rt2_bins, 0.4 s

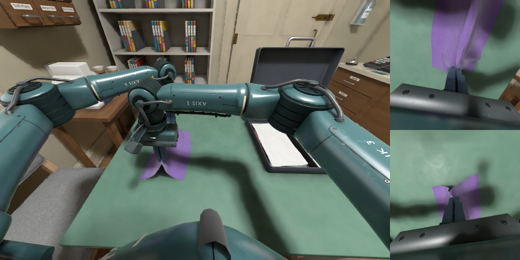R 366 138 79, -1 0 -100, -4 100 0, 2. L 544 147 79, 0 0 -100, -5 100 0, 2. Base. Head 6 40. Camera 114 8 416, 76 7 -65, 10 -100 0

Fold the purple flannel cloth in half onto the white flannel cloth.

0 130 128 154 129 125 131 249 131 130 154 128 126 130 252 128 128 128 128 128
